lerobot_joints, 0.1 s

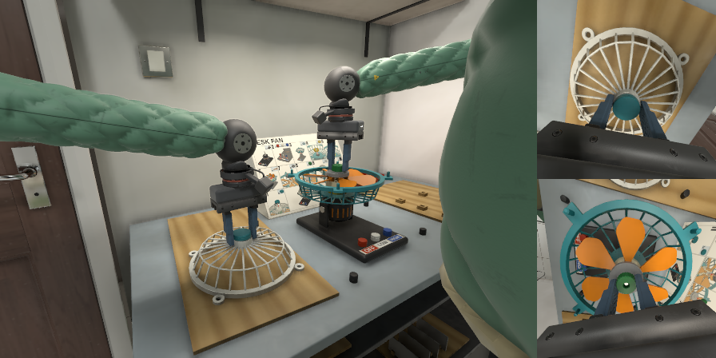R joints 87 43 -100 117 -98 80 -50, 665 -116 987, 0 1 -100, 82 58 0, 30. L joints 74 51 -101 125 68 -77 91, 573 176 874, 0 0 -100, -24 97 0, 44. Torso joints 767. Base. Camera 66 251 1139, 93 -26 -26, -28 -96 -3
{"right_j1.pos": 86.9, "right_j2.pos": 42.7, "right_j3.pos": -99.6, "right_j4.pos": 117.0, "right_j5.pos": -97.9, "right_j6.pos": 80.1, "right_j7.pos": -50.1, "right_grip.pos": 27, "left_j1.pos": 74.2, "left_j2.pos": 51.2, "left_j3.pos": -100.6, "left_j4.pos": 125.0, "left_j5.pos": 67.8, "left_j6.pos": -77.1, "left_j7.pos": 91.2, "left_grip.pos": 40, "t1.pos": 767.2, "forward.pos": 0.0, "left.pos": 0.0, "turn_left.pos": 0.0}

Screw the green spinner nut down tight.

{"right_j1.pos": 85.9, "right_j2.pos": 42.3, "right_j3.pos": -98.8, "right_j4.pos": 116.5, "right_j5.pos": -97.9, "right_j6.pos": 81.3, "right_j7.pos": -22.0, "right_grip.pos": 15, "left_j1.pos": 74.0, "left_j2.pos": 51.2, "left_j3.pos": -100.7, "left_j4.pos": 124.8, "left_j5.pos": 67.6, "left_j6.pos": -76.9, "left_j7.pos": 91.1, "left_grip.pos": 29, "t1.pos": 770.2, "forward.pos": 0.0, "left.pos": 0.0, "turn_left.pos": 0.0}
